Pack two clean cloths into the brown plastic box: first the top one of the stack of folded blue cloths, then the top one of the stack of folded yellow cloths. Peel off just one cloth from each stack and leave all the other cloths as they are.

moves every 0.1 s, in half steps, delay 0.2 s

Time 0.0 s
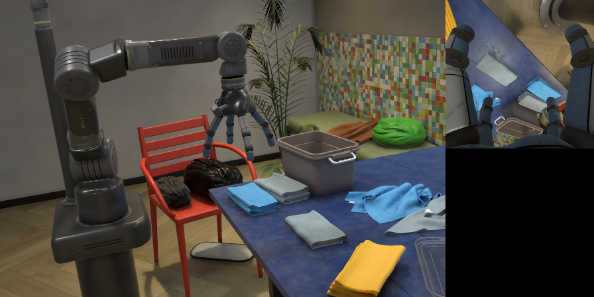C516 R502587559500600500473500596150t500414647i586500647m500586647r414500647e411530547

hold
R500506511t500506500i494500500m500494500r506500500
R504516531t500512500i489500500m500489500r511500500
R506528558500498500500t500511500i489500500m500489500r511500500
R507542583t500509499i490500499m500490499r510500499
R509552607500496500500t500506500i489500500m500489500r511500500
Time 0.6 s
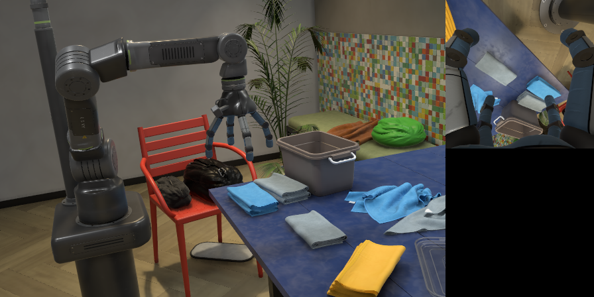C516 R502589562500600500473500596138t500423647i577500647m500577647r423500647e411530548

R511564628500496500500t500505500i489500500m500489500r511500500
R512570644500494500500t500505500i488500500m500488500r512500500
R513574652t500507500i489500500m500489500r511500500
R511576654501494499500t500508500i489500500m500489500r511500500
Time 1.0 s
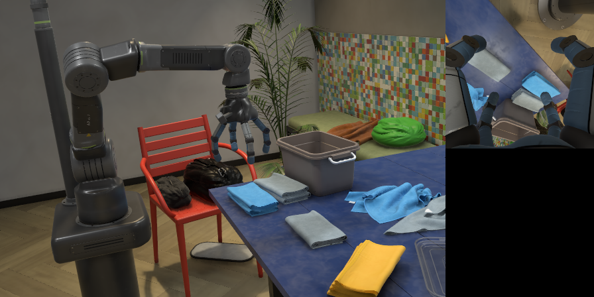C516 R504598579500600500471500596117t500431647i565500647m500564647r436500647e416529551

R513576655t500508500i488500500m500488500r512500500
R513578652501494499500t500508500i488500500m500488500r512500500
R513580652t500509500i488500500m500488500r512500500
R513584650500494500500t500509500i489500500m500489500r511500500
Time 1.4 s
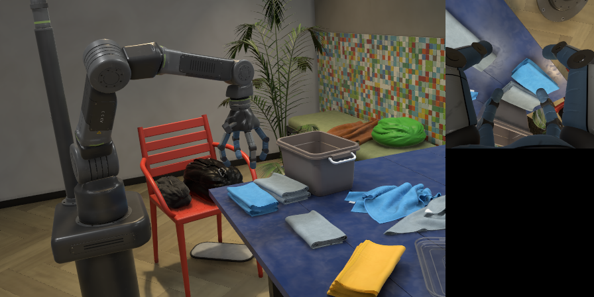C516 R506610605500600500468500595094t500441647i551500647m500551647r449500647e427529558

R513590647t500510500i495500500m500495500r505500500
R511596634500494500500t500512500i495500500m500495500r505500500
R509600619t500512500
R507600595501496499500t500508498i484500496m500484496r516500496
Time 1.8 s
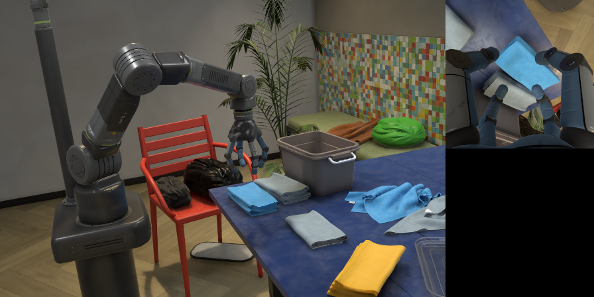C516 R508624629500600499466500594072t500452647i540500647m500540647r460500647e443534567

R505594571t500502500i499500500m500499500r501500500
R503584544t500501500
R502570524
R502548510
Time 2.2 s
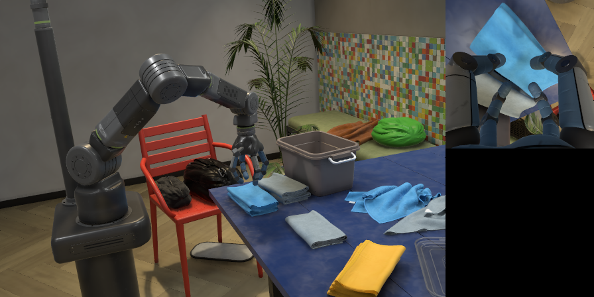C516 R509640644500600500464500593056t500461646i533500646m500533646r467500646e457542576

R500528503
hold
hold
hold
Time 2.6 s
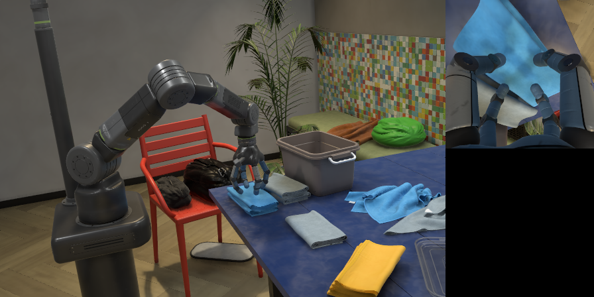C516 R509648647500600500464500593059t500462646i537500647m500537647r463500647e462547578

hold
R500502500
R500506500
R500512500e502500507
R500514500
R500514500
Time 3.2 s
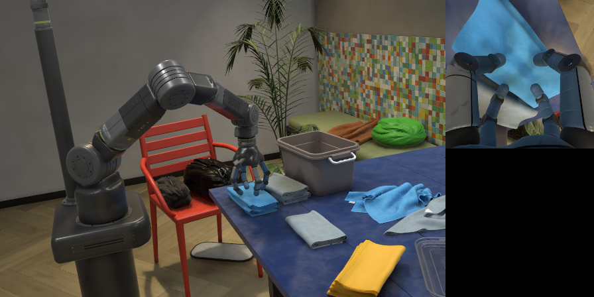C516 R509649646500600500464500593059t500462646i537500647m500537647r463500647e462547578

R499514501
R500516500
R500516500
R500516500
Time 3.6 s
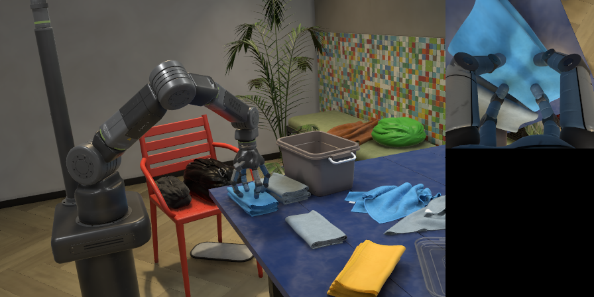C516 R509651647500600500464500593059t500462646i538500647m500537647r463500647e462547579

R500516500e510514495
R500500500m500501500r499500500e500500500
hold
hold
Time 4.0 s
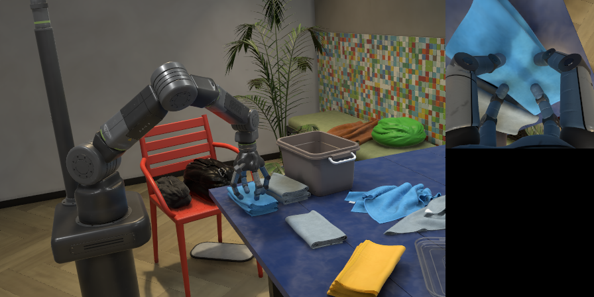C516 R509653647500600500464500593059t500462646i538500647m500537646r463500647e463548579

Rm500502500
Ri500500499
hold
Rm499502500
R499510499r499501500
R499518499t500502500i499500500m500499500r502500500
R499518499t500504499i494500499m500494499r507500498
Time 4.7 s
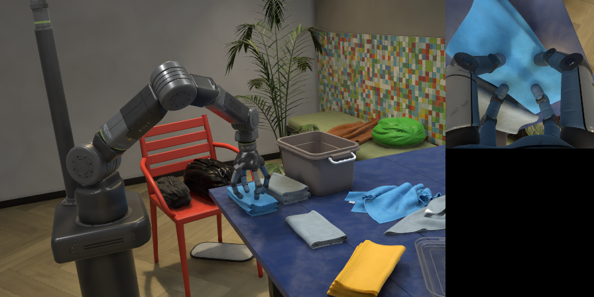C516 R509652647500600500464500593060t500462646i538500646m500538646r462500647e463548579

Rt500518494i475500492m500476492r526500491
Rt500529487i460500480m500460480r540500479
Rt500531484i458500476m500459476r542500475
R500508500t500521490i473500485m500474485r526500485
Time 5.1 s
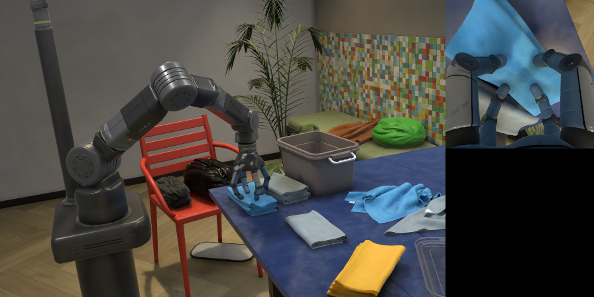C516 R509653647501600500464500593049t500467645i533500645m500532644r469500645e463548579

Rt500508498i486500495m500489497r511501497e507512493
Rt500506500i489500497m500492498r508501499
Rt500498503i498500502m500501503r498500503
Rt500489506i511500506m500514507r485500507
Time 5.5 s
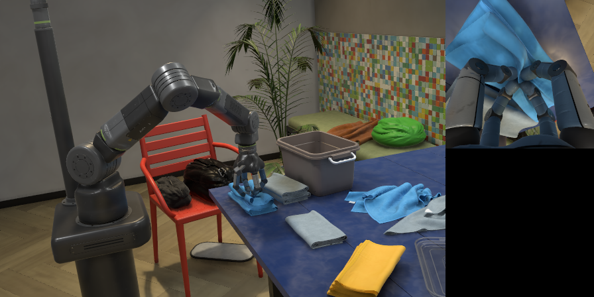C516 R509654646500600500464500593008t500486639i513500638m500510637r491500637e464549579

Rt500485506i516500507m500519508r480500508
Rt500488506i515500507r483500507
R499508499t500490504i515500506m501514505r486500505
Rt500495503i508501504m500507504r492500504
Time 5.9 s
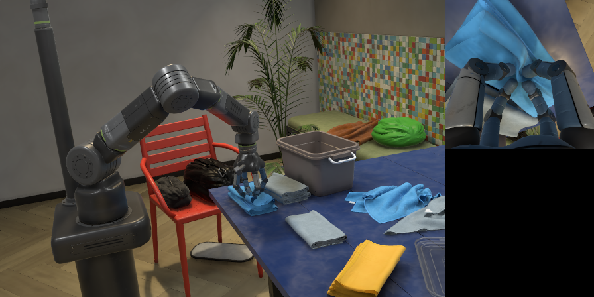C516 R509654647500600500464500593023t500479644i517500642m500518643r482500642e464550578

Rt500501500i498501500m500498500r502500500
Rt500514494i480501491m500480491r519500491
Rt500523487i467500480m500467479r532500480
Rt500525485i467500477m500466476r533500477
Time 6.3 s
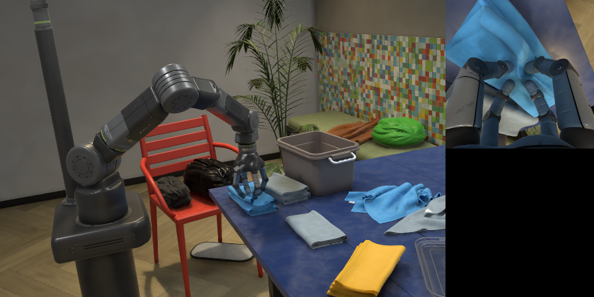C516 R509654647500600500464500593028t500478645i521500644m500522645r479500644e464550578

Rt500520488i472500480m501472480r525501483
Ri471499480
Rt500518488i470499478m501471478r523503483
Rt500519487i469499477m501470477r524503482
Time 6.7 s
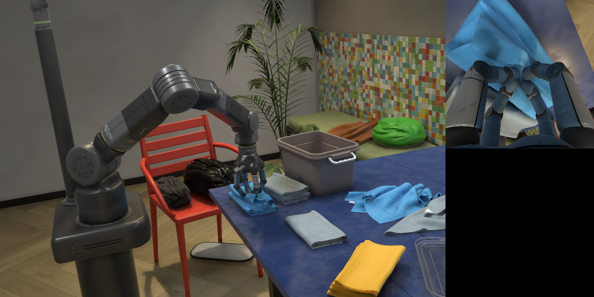C516 R508655646500600500464500593006t500488641i512501640m499511641r494497638e464550578

hold
hold
Rt500520487i468499477m501470476r525503481
hold
Ri468499476
Rt500521486m501469475r526503480
Ri467499475
hold
R500504500t500521485m501468474r526503479
hold
R501502501
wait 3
R500504500
R500500500
R500490500
R500476500
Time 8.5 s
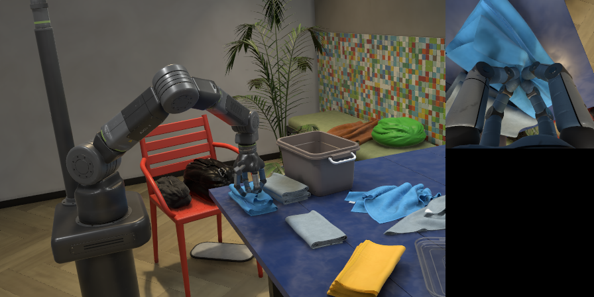C516 R509654646500600500464500593006t500489642i512502641m499511642r494497639e464550578

R500456500
R501430501
R500402500
R500376500
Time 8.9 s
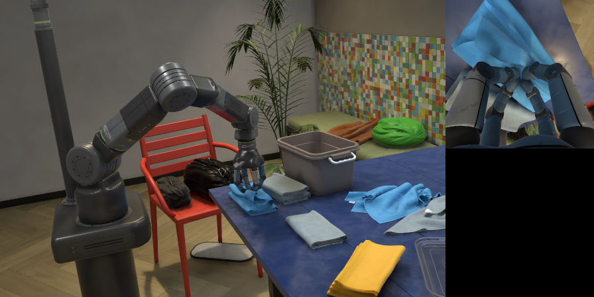C516 R509650646500600500464500593006t500489642i512501641m499511642r494497639e463549578

R500354500e453450497
R500338500e451448503
R500330500e452452507
R500330500e458460510
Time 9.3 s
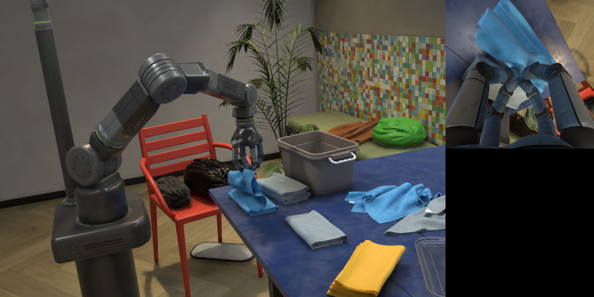C516 R509629646500600500464500593006t500489642i512501641m499511642r494497639e457542576

R500338500e465466514
R499350501e478478515
R499366501e495492509
R497386500e503500508
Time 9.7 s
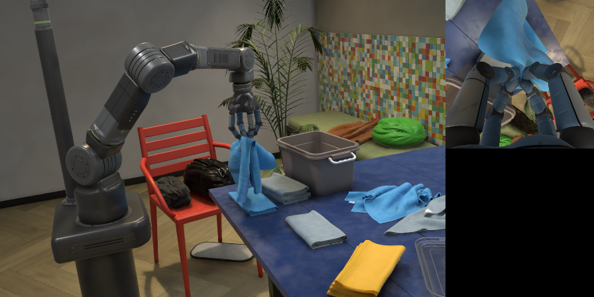C516 R509602646500600500464500593006t500489642i512501641m499511642r494497639e449535577

R499408499e503500511
R499432499e500496514
R500460500e500496511
Re499498507
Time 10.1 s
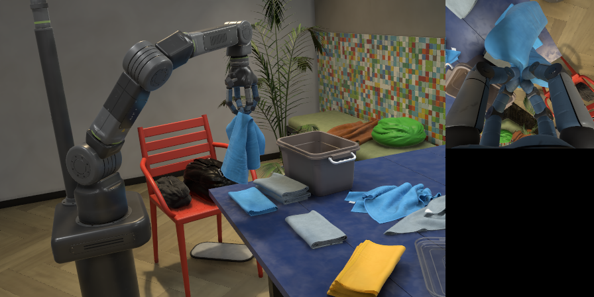C516 R509583646500600500464500593005t500489642i512501641m499511642r494497639e448533578

hold
hold
hold
hold
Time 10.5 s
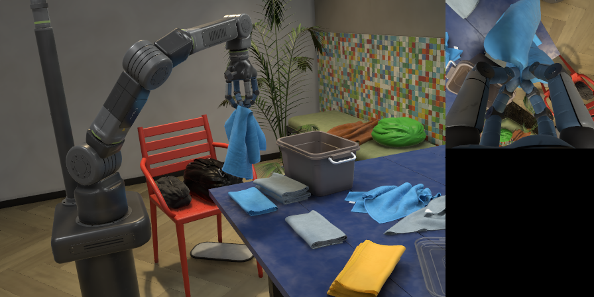C516 R508580646500600500464500593005t500489642i512501641m499511642r494497639e448533580

hold
hold
hold
hold
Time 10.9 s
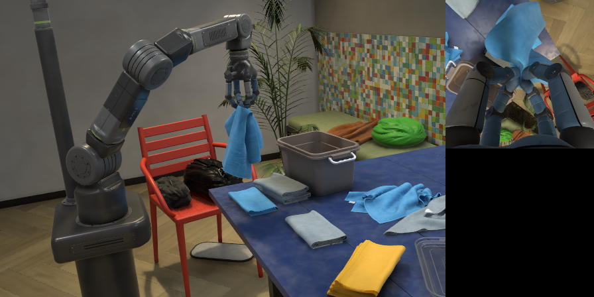C516 R509580646500600500464500593005t500489642i512501641m499511642r494497639e448533580

hold
hold
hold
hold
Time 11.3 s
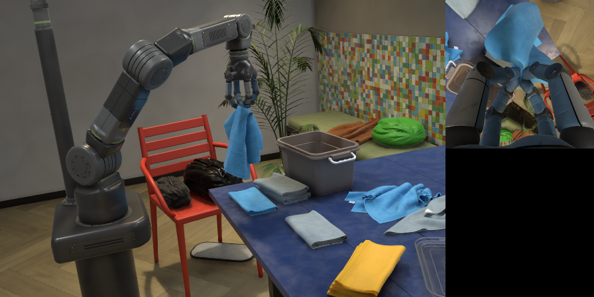C516 R509580646500600500464500593005t500489642i512501641m499511642r494497639e448533580

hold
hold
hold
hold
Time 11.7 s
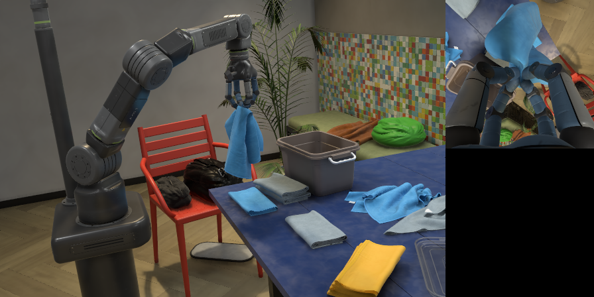C516 R509580646500600500464500593005t500489642i512501641m499511642r494497639e448533580

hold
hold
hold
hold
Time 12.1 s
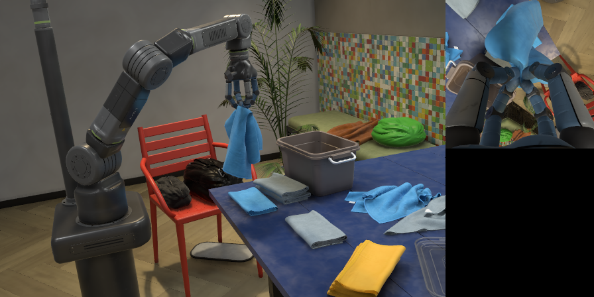C516 R509580646500600500464500593005t500489642i512501641m499511642r494497639e448533580

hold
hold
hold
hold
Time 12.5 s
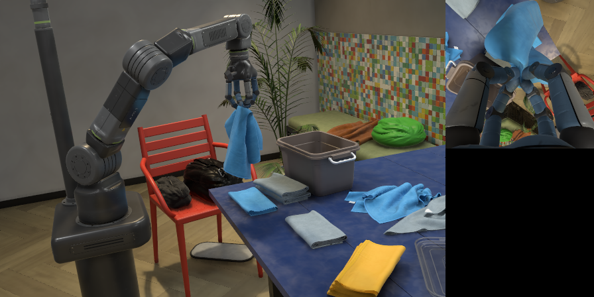C516 R509580646500600500464500593005t500489642i512501641m499511642r494497639e448533580

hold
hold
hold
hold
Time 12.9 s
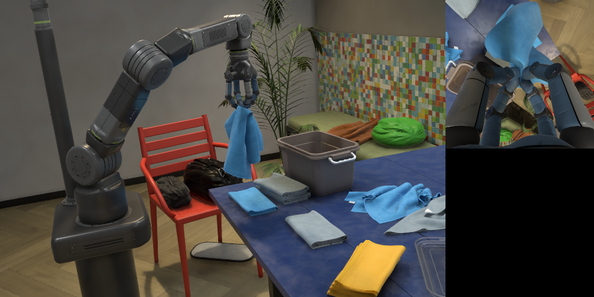C516 R509580646500600500464500593005t500489642i512501641m499511642r494497639e448533580

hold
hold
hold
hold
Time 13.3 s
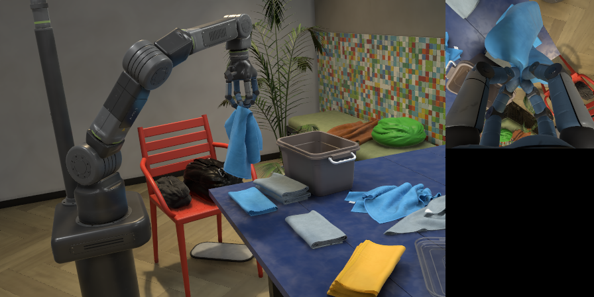C516 R509580646500600500464500593005t500489642i512501641m499511642r494497639e448533580

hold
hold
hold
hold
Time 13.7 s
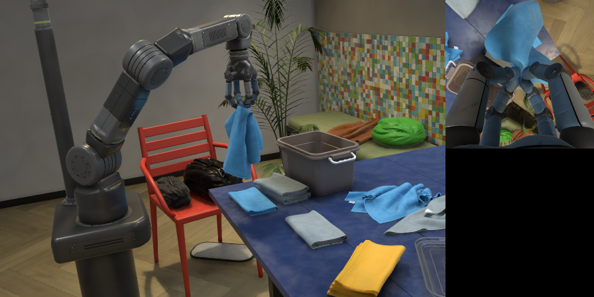C516 R509580646500600500464500593005t500489642i512501641m499511642r494497639e448533580

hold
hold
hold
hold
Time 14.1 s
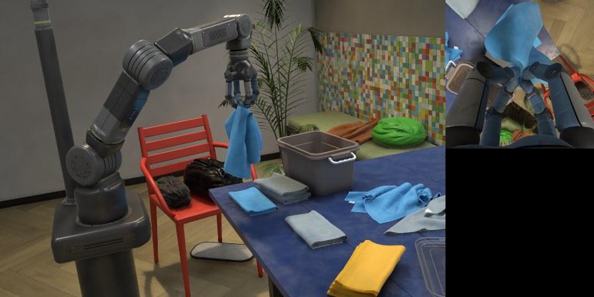C516 R509580646500600500464500593005t500489642i512501641m499511642r494497639e448533580

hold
R507476504501496499500
R517450508501492496500
R536424517504484490500
R553416525507478481500
R572422535509470473500
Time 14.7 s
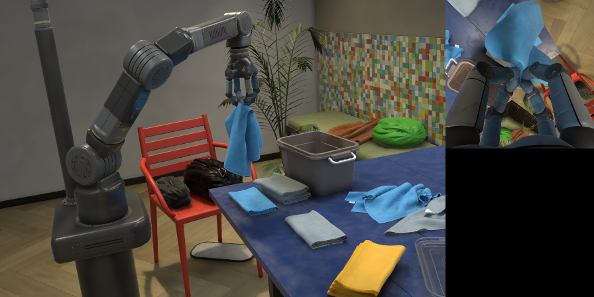C516 R510577647501600501462500593006t500489642i512501641m499511642r494497639e448533581

R585436542510464466500t500521485
R595458545510460457500
R602474550510458452500
R606488551507458449500i467498474r527503478e514512508
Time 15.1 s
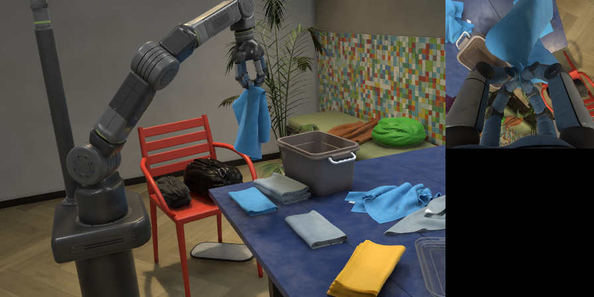C516 R520564652513599506449501586006t500489642i512502641m499511642r494497639e452535588

R608494552506458447500e516514504
R609500554504458446500e516516501
R608502552501460443500
R605504552498462443500
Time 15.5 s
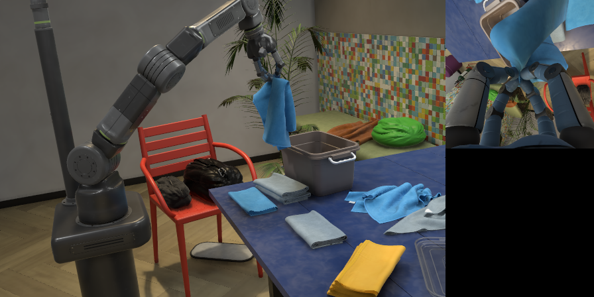C516 R538560661536592517432514572006t500489642i511502641m499511642r494497639e455538590

R599506550497464445500
R592516546494468451500
R582528542493474458500
R566548535492480471500
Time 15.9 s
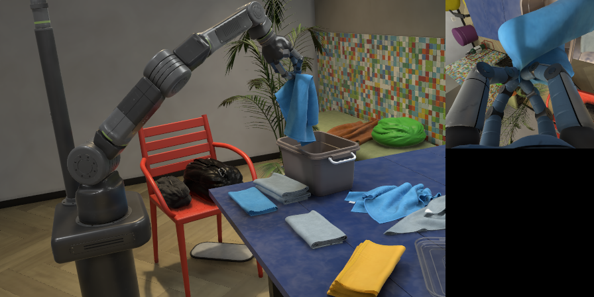C516 R556560670557577527425536556006t500489642i511502641m498511642r494497639e459541591

R547562526493486485500
R529576516491492497500
R516588507493496507500e520526508
R506606503492498514500e520530508
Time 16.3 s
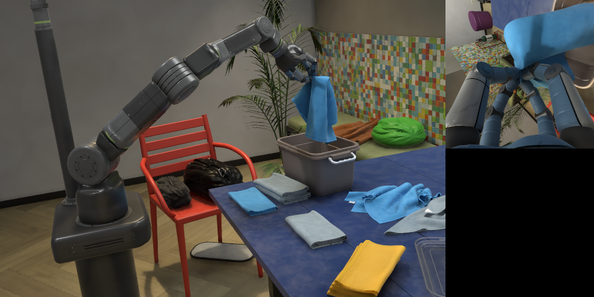C516 R568566676567567532427552544006t500489642i511502641m498511642r494497639e464547592

R503626503489498520500e524536512
R500644506489500523500
R500658506489500523500
R503664508492500520500
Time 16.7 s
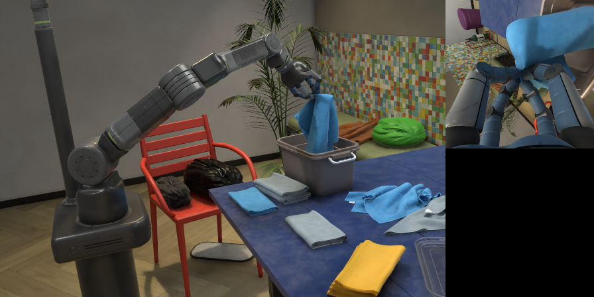C516 R570583677562572530423549540006t500489642i511502641m498511642r494497639e467552594

R506664514496498516500
R510652515500498511500e529564516
R513638515502498507500
R513618515502498504500
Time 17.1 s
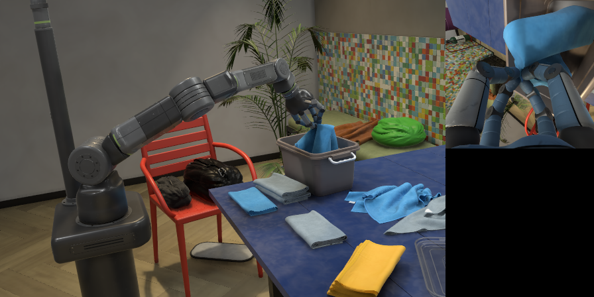C516 R570609678553581527417542537006t500489642i511502641m498511642r494497639e473562596

R512602514502498504500
R509580511
R507560507
R504536504501500501500
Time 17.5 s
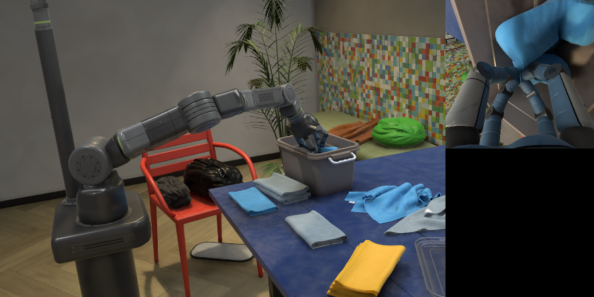C516 R572631681549582528415538537006t500489642i511502641m498511642r494497639e477572599

hold
R500506500
hold
hold
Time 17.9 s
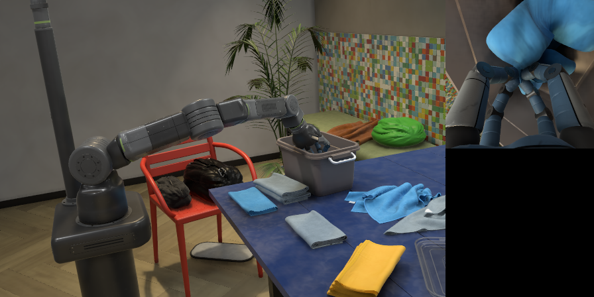C516 R573639682548583528415537537006t500489642i511502641m498511642r494497639e478577600

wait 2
Rt500518487i471498478m502471477r524503482
Rt500504496i488498492m502488492r507503495
Rt500487503i511498503m502511502r484503505
Rt500481504i519499505m502520504r476503507
Rt500480505i522499506m502522505r473504508
Rt500490502i514500503m501514503r484502504
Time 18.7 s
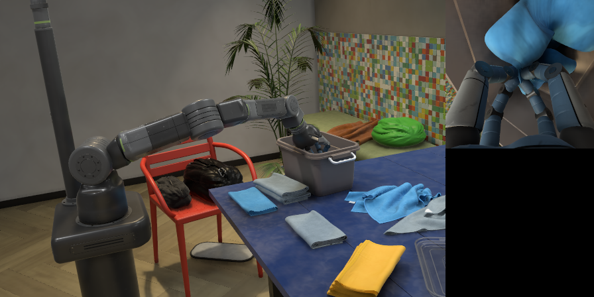C516 R573639682548583529415537537011t500486642i513501642m498512642r492496640e478577600

Ri505500501m500505501r495501501
Rt500501500
Ri499500500m500499500
hold
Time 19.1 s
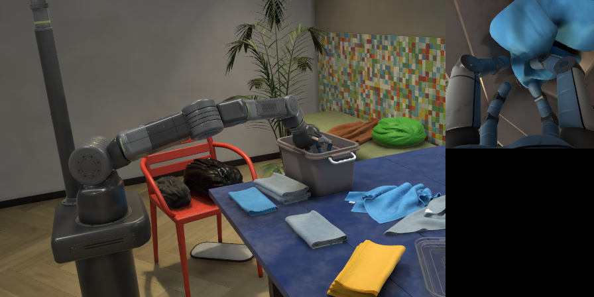C516 R573639682548583529415537537047t500469646i531500647m500531646r469500647e478577600

hold
R499476499500500497500
R494450497
R490416496500502494500e486450489
R487398493500502494500t500497500i503500500m500503500r497500500e481440488
R488386486498500493500t500491500i509500500m500509500r492500500e478436485
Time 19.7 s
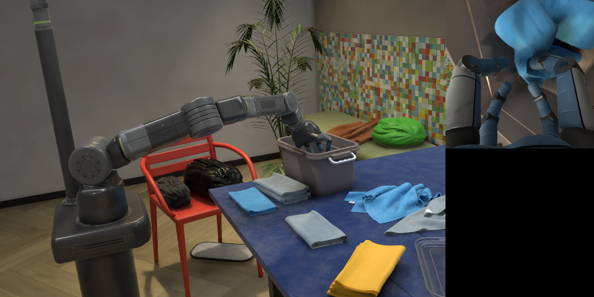C516 R572634682549582529415538537045t500469647i531500647m500531646r469500647e478575599

R488388475496500493500t500486500i514500500m500514500r487500500
R490402452494498495500t500484500i517500500m500517500r483500500
R492420429490498496500t500483500i518500500m500518500r482500500
R496444397484496496500t500486500i515500500m500515500r485500500
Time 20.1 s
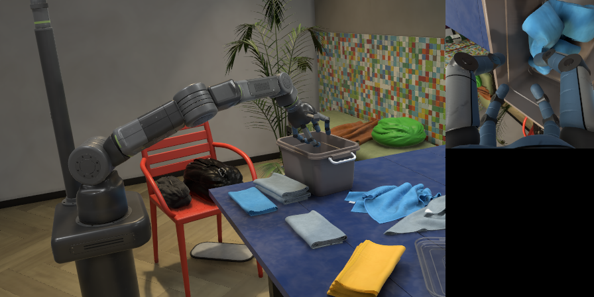C516 R571616679553580527417542537066t500458647i540500647m500540647r460500647e474565597

R499462373480496498500
R501484350477494498500e469466416
R503498340477494501500e469472416
R504508333475492501500e468478417
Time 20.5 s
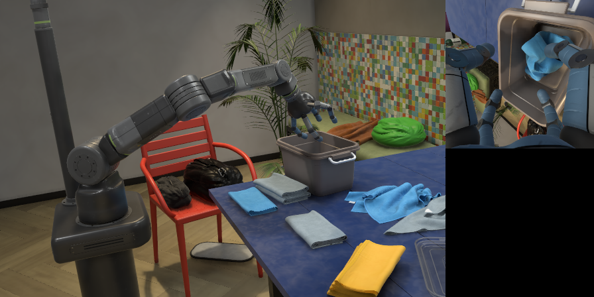C516 R570607662554581521417547532098t500443647i557500647m500557647r444500647e471558587

R505514331475492504500e470486422
R505514331475492504500
R505514331475494504500
R504514333476494502500
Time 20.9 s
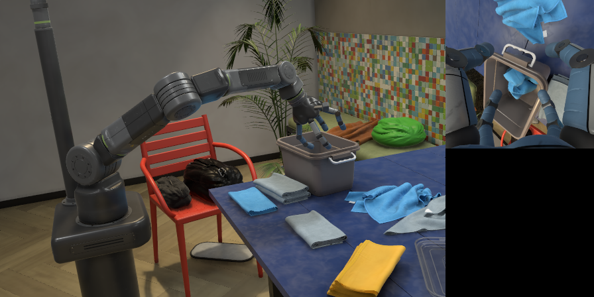C516 R571608634553584512416550521099t500442647i557500647m500558647r443500647e465554573

R505514334475494501500
R505514334475492504500e470502444
R507514333475492504500e472502451
R505514331475492504500
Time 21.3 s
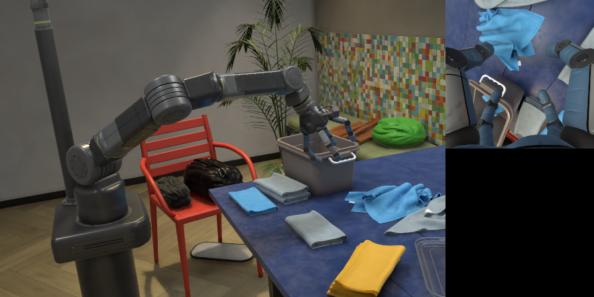C516 R572610607552585502415552511100t500442647i557500647m500558647r443500647e460554561

R505514331475494504500
R504516333475494504500
R505514331476494505500
R505514331476492505500e488520466
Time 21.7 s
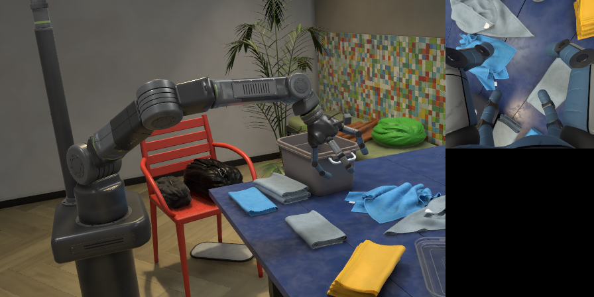C516 R573612579551586492414551499100t500442647i557500647m500558647r443500647e456555553

R505516331476492505500
R505518334475492506500
R505526334475494506500
R505536340476494505500
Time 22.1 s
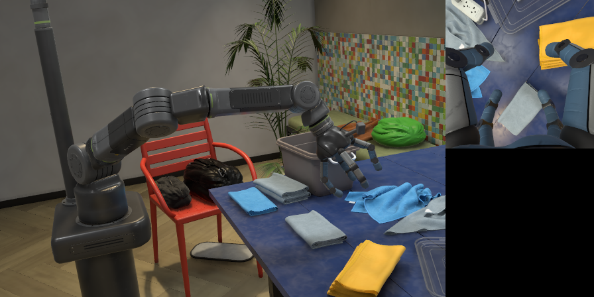C516 R575615551549586483413548489100t500442647i557500647m500558647r443500647e454558547

R503550346476494505500e508544480
R503564366479494505500e511546483
R504576391483494503500e512548487
R504584424489496503500
